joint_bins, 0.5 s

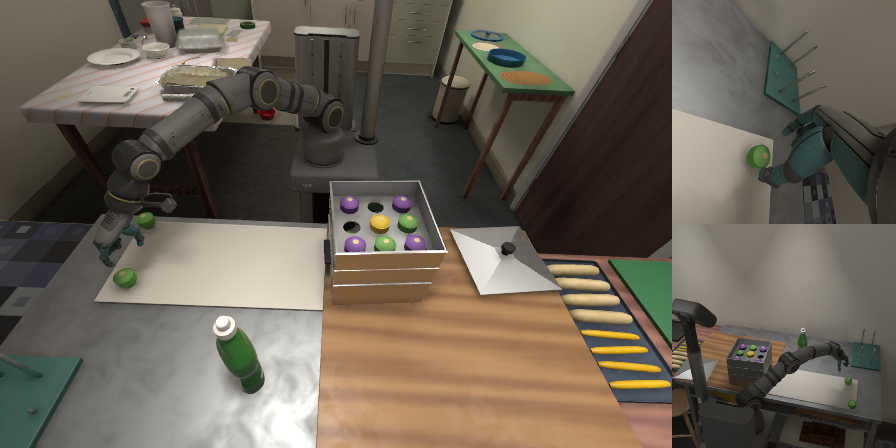R joints 43 52 8 53 -13 39 -4, 555 -408 1004, -9 -13 -99, 85 -52 -1, 38, tips 12 5 104, 12 74 106, 5 37 62. Torso joints 580. Base. Camera 959 38 1554, -69 2 -73, -2 100 4

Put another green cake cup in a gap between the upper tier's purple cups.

131 167 130 87 130 130 117 119 128 128 128 128 128 128 128 128 128 128 128 128 128
